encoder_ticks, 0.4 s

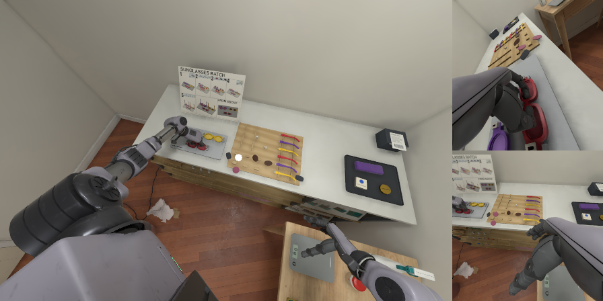R joints 9 31 117 -120 100 -158, 365 -174 1144, -43 37 -82, 90 28 -34, 96, tips 15 -12 123, 26 105 124, 5 106 125, -16 106 122, -40 102 103. L joints 4 38 62 79 -63 -84, 386 493 840, 0 0 -100, -64 77 0, 8, tips 16 -29 109, 22 -59 110, 5 -45 64, -12 -43 57, -28 -40 52. Torso joints 716. Base. Head 46 65. Camera 202 43 1727, 29 30 -91, 71 -70 0
2147,2399,3383,685,3189,245,96,15,-12,123,26,105,124,5,106,125,-16,106,122,-40,102,103,2097,2477,2749,2945,1337,1096,8,16,-29,109,22,-59,110,5,-45,64,-12,-43,57,-28,-40,52,716,0,0,2048,2566,2789

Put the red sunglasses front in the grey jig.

2147,2399,3383,685,3189,245,96,15,-12,123,26,105,124,5,106,125,-16,106,122,-40,102,103,2099,2476,2746,2944,1336,1094,10,16,-27,108,22,-60,110,5,-45,64,-12,-43,57,-28,-40,52,716,0,0,2048,2565,2789
